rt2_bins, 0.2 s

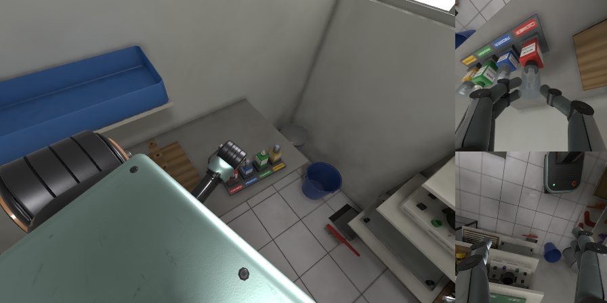R 375 -405 368, 0 0 -100, 0 100 0, 126, tips 0 -75 146, 12 74 147, -12 74 147. L 440 303 193, 35 28 -89, -64 77 -1, 29, tips 0 23 145, 12 -23 146, -12 -23 147. Base. Head 40 55. Camera 108 45 875, 44 37 -82, 64 -77 0

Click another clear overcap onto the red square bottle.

0 128 128 128 128 128 128 0 128 128 128 128 128 128 128 128 128 128 128 124 128 128 128 226 128 128 128 128 128 128 128 128 128 128 128 128 128 128
